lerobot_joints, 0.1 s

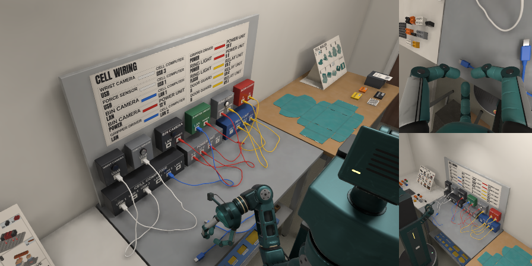R joints 124 16 119 91 -108 134, 76 -348 75, 58 -21 -79, -74 27 -62, 24, tips 0 -20 137, 18 10 137, -18 10 137. Torso joints 535. Base. Camera 510 11 976, -57 -55 -61, -70 72 1
{"j1.pos": 124.0, "j2.pos": 16.4, "j3.pos": 118.7, "j4.pos": 91.3, "j5.pos": -108.4, "j6.pos": 134.1, "grip.pos": 16, "thumb_x.pos": 0.0, "thumb_y.pos": -20.2, "thumb_z.pos": 136.7, "index_x.pos": 17.6, "index_y.pos": 10.2, "index_z.pos": 136.8, "middle_x.pos": -17.7, "middle_y.pos": 10.2, "middle_z.pos": 136.7, "t1.pos": 535.2, "forward.pos": 0.0, "left.pos": 0.0, "turn_left.pos": 0.0}

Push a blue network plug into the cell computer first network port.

{"j1.pos": 123.0, "j2.pos": 12.7, "j3.pos": 115.6, "j4.pos": 91.2, "j5.pos": -108.1, "j6.pos": 127.2, "grip.pos": 17, "thumb_x.pos": 0.0, "thumb_y.pos": -20.2, "thumb_z.pos": 136.8, "index_x.pos": 17.9, "index_y.pos": 10.7, "index_z.pos": 136.3, "middle_x.pos": -17.5, "middle_y.pos": 10.4, "middle_z.pos": 136.8, "t1.pos": 535.2, "forward.pos": 0.0, "left.pos": 0.0, "turn_left.pos": 0.0}
